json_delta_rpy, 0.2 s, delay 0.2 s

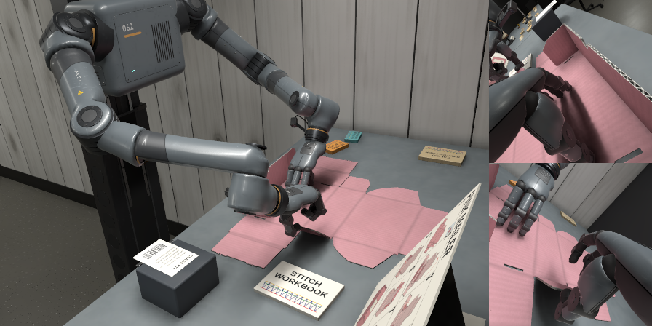R 660 -107 55, 12 34 -93, 28 89 36, 27, tips 18 17 107, 27 76 109, 6 44 75, -13 40 67. L 541 76 16, 0 -3 -100, -3 100 -3, 96, tips 17 11 122, 29 -106 123, 6 -107 124, -18 -107 121. Base. Camera 1089 -875 627, -55 72 -43, 81 58 -8

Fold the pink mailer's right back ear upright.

{"right": {"position": {"x": -0.2, "y": 11.3, "z": 5.8}, "rotation": {"roll": -1.6, "pitch": 0.6, "yaw": 0.0}, "grip": 0.27}, "left": {"middle": {"middle_x": 0.0, "middle_y": -0.9, "middle_z": -0.7}}}
